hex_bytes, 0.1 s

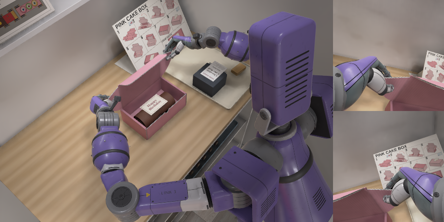R -21 988 1041, -67 64 -37, -49 -1 87, 9, tips 15 34 124, 21 57 126, 4 59 125, -12 58 122. L -245 989 794, 31 64 70, 91 1 -42, 10, tips 15 -33 124, 21 -61 125, 4 -57 125, -13 -60 121. Base. Camera 1178, -2 80 60, 100 2 0

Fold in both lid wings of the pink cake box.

7FD7D77FC7BE7FF836FA980180F8008007ED8018007F18007FF7E28027FF8177FE8427FF7C9F858017E5800800810801800812801800810801800800800
